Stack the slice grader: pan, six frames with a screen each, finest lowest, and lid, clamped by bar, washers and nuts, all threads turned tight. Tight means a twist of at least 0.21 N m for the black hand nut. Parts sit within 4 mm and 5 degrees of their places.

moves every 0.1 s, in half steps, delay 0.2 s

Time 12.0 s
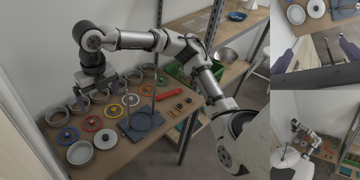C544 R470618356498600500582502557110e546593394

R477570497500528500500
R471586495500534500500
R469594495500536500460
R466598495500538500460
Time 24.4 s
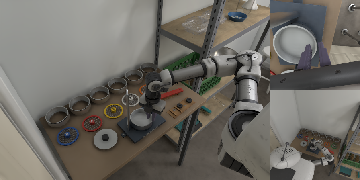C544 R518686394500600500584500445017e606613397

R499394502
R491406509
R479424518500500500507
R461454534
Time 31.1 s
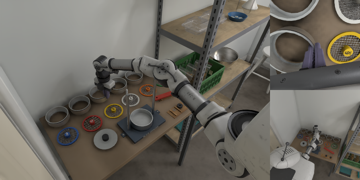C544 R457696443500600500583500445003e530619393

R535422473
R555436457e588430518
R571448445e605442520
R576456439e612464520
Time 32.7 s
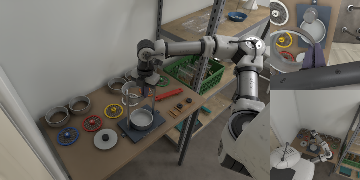C544 R511655400500600501583500444003e599596395

R518574484
R508590493
R502594496
R499578497
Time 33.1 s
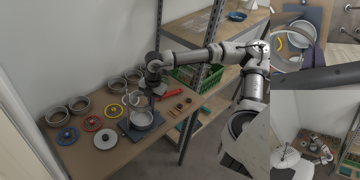C544 R517667395500600500583499444003e607600394

R498558499
R500536500
R500520500
hold
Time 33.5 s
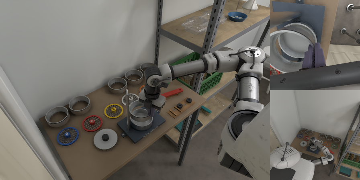C544 R517683394500600499583499444003e606608396

hold
hold
R500506500
R501514498
R501516498
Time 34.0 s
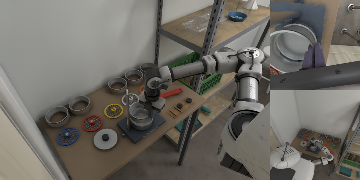C544 R517684394500600500583500444003e605609397

R501516498
R501514498
R500512500502498501500
R500512500
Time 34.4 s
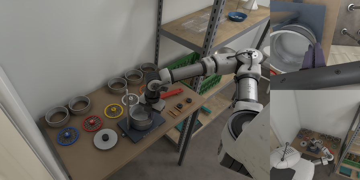C544 R518688394500600500583499444003e605611397

R499510497500500500500
R499506497
hold
hold
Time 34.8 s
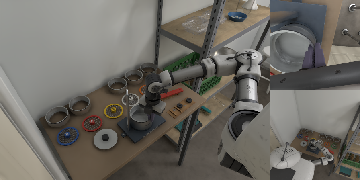C544 R518690394499600500583501445003e606612397

R500504500499500497514
hold
hold
hold
hold
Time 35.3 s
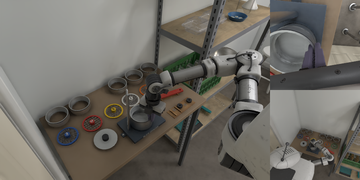C544 R518690394499600500583501444003e606612397

hold
R500496500
R500488500
R500474500
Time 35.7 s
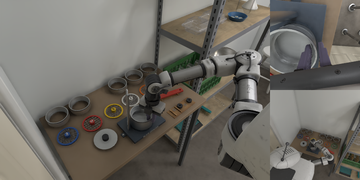C544 R518690394500600500583500445017e605612398

R500448500
R502424501
R502408501
R501400503
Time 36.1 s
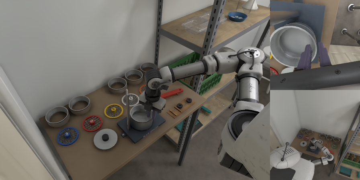C544 R518682394500600500583500445017e606609397

R497398505
R492404511500504500500
R481424526500510500500e481494506
R469446545501518498529e465508518
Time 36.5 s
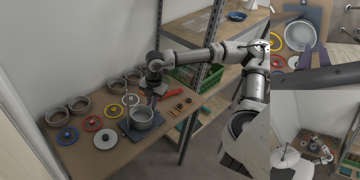C544 R518663394500600500583500445017e607599393

R457476563501526498500e447506522
R447496576502532496500
R445514581502536496500
R449526582504538497500
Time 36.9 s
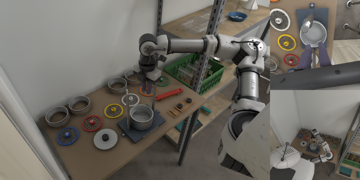C544 R510651405501600500574500432017e601598395

R455540578504538497500
R460552574504536497500
R465566570504536497500
R471576566504536497500
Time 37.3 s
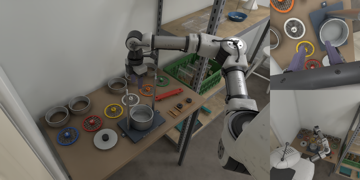C544 R500657422503600501552499415046e587600399

R476582565502536496500
R478586561501536498500
R481590551503532499500
R487590541504526497500
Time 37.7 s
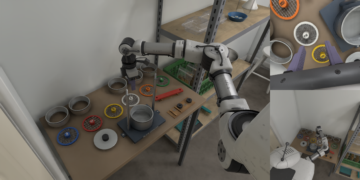C544 R494672436506600500528499404046e575607403

R490578527503516499500
R495562513
R499540506502502501500
R499524502
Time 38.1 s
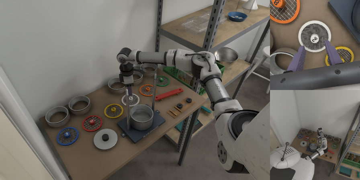C544 R491689444507600500512499401046e567618404

hold
hold
hold
R503512499
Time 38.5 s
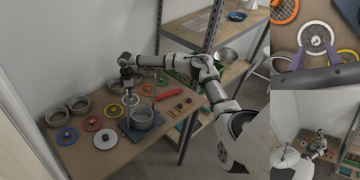C544 R491694444506600501512500401046e567621404

R504526497
R502536496
R501538498
R501530498
R501520498
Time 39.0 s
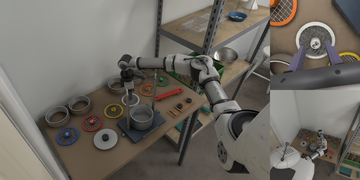C544 R491697444507600501512500401046e567623405

R500510500
hold
hold
R500498500500502500460
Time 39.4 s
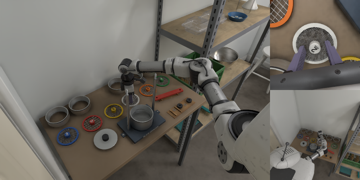C544 R492703444507600501512500401046e567625405

R500498500500502500460
R500500500500500500460
hold
R500500500500500500468
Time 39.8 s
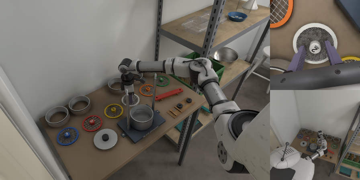C544 R492703444507600501511500401039e567625405

hold
hold
R500500500
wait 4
R500488500
R500470500
R501442498
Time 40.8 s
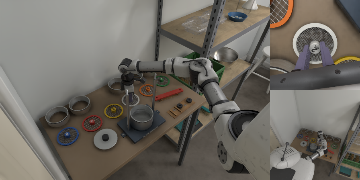C544 R492703444507600501511500401024e567625405

R504422493
R508412477
R517414457
R523428433
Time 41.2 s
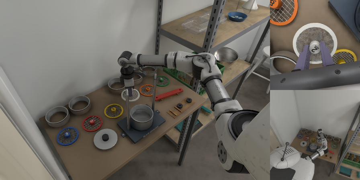C544 R492690442506600501511501401024e568619404

R530442416
R534460404
R536476399
R537492397496500498500
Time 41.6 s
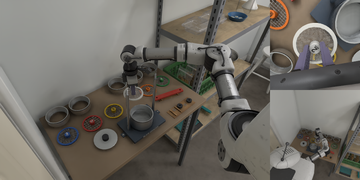C544 R497675427506600502511501401024e578608403

R533502402
R526518423
R517530448
R508530473
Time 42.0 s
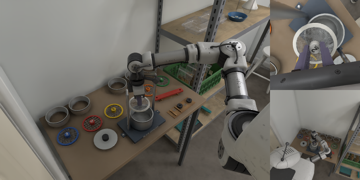C544 R504674406507600501511500401024e588603400

R503522490
hold
R500504500
R500500500
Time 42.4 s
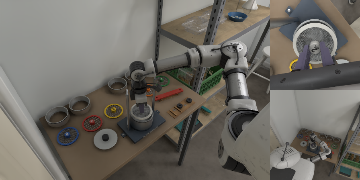C544 R506680401507600500511499401024e590604400

hold
R500500500
R502506501
R504510502
R502514501
R500516500
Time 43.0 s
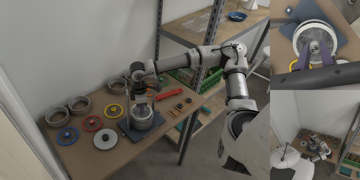C544 R506680401507600500511500401024e590604400

R500518500
R502520501
R500524500
R498528499
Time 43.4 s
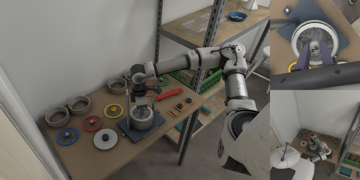C544 R506684401507600500511499401024e590606401

R500524500
R500514500502500501500
hold
R501502498
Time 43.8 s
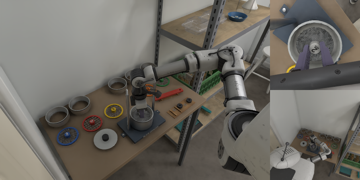C544 R506689402507600500511499401024e589609401

hold
hold
R500490500
R500478500
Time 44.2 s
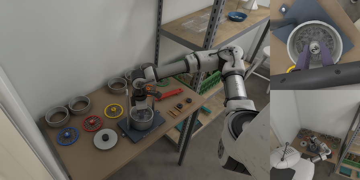C544 R506690401506600501511500401024e590609401

R499464502
R502456501
R502466501
R500480500
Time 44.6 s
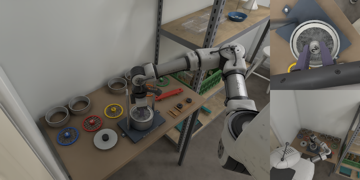C544 R506684401507600501511500401024e590607401

R499490502
hold
hold
hold
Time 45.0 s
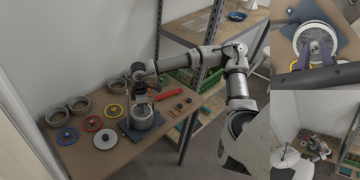C544 R506680402507600501511500401024e591604400

R499508497
R499514497
R500518500
R500520500
R500526500
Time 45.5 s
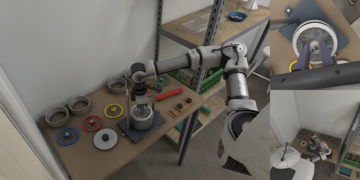C544 R506681401507600501511500401024e590605400

R500532500
R500530500
R501520498
R501510498
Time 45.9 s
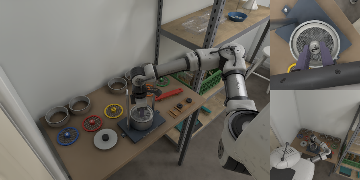C544 R506687401507600501511500401024e590607401

hold
R500502500
hold
R500502500499500497516
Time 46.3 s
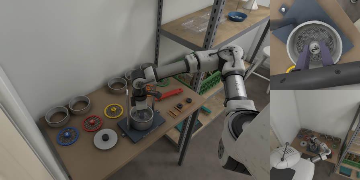C544 R506690401506600501511500401024e590609401

hold
hold
hold
R500496500
R500486500
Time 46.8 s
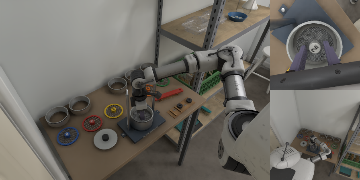C544 R506690401507600501511500401040e589609401

R499470502
R500446504500498500500
R498428512499494502500
R494434528499484502500
